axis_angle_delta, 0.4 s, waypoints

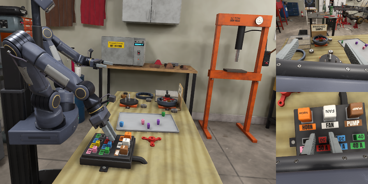R 406 -474 65, 51 -9 -85, -18 -98 0, 31. L 360 271 265, 94 -34 -7, -35 -94 -6, 110. Base. Camera 411 -1292 472, 11 96 -25, 99 -10 5

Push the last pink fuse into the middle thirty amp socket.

right position: 3.1 5.0 2.8; rotation: -0.12 -0.18 0.98 3.2
left position: 0.0 0.0 0.0
base: 0.0 0.0 0.0
